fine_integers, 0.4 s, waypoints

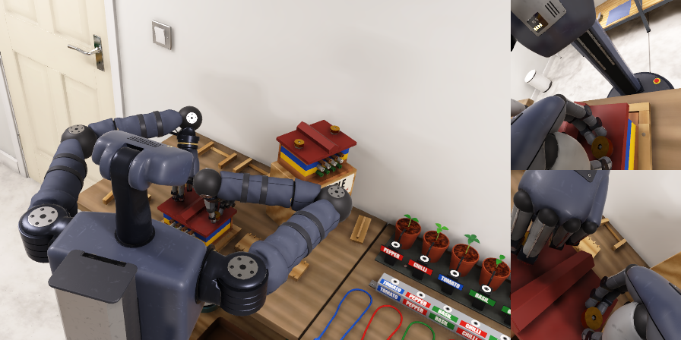R 428 -51 109, 0 1 -100, 100 -5 0, 23, tips 12 27 124, 24 64 126, 6 64 125, -9 40 58, -21 39 53. L 478 73 110, 0 0 -100, 97 23 0, 22, tips 15 -28 124, 25 -66 126, 7 -64 125, -10 -41 57, -22 -41 52. Base. Camera -672 -394 1153, 78 17 -61, 26 -96 7
42800,-5114,10882,-22751,-21555,-72,2255,1179,2663,12416,2353,6392,12568,553,6443,12536,-949,3995,5847,-2116,3937,5283,47775,7300,10972,19445,24657,-78,2225,1487,-2758,12442,2458,-6562,12558,666,-6403,12480,-967,-4124,5685,-2216,-4146,5171,0,0,0

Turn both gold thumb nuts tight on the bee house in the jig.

42812,-4965,10953,-22880,-21522,79,3242,1384,2300,12420,2345,6899,12567,553,7050,12536,-951,3970,6213,-2131,3936,5569,47779,7435,10960,19534,24639,33,2921,1482,-2468,12439,2457,-6860,12560,666,-6806,12481,-970,-4083,5836,-2165,-4052,5322,1,0,1
